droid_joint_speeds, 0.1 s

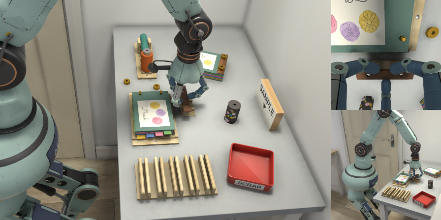R joints -9 21 116 -3 33 -48, 403 64 836, 0 0 -100, 52 85 0, 25, tips 0 -21 131, 16 7 131, -20 12 132. Torso joints 213. Base. Camera 199 -667 1558, 15 68 -72, 99 -14 7

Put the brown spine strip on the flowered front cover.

[-0.04, -0.21, 0.21, 0.00, 0.01, 1.17, 0.93, 0.000, 0.000, 0.000, 0.000, 0.000, 0.000, 0.000, 0.000, 0.000, 0.000, 0.000, 0.000, 0.00]
